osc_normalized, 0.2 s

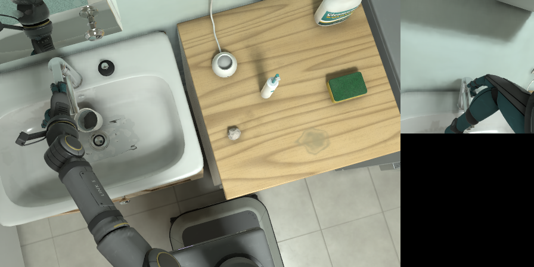R 609 330 1022, 28 49 -83, 87 -48 1, 81, tips 13 -10 103, 18 89 104, 5 91 105. Camera 308 26 2039, 13 -3 -99, -27 -96 -1

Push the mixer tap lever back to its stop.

[-0.005, -0.037, 0.037, 0.000, 0.000, 0.000, -1.00, 0.000, 0.000, 0.000, 0.000, 0.000, 0.000, -0.009, -0.007, 0.002]
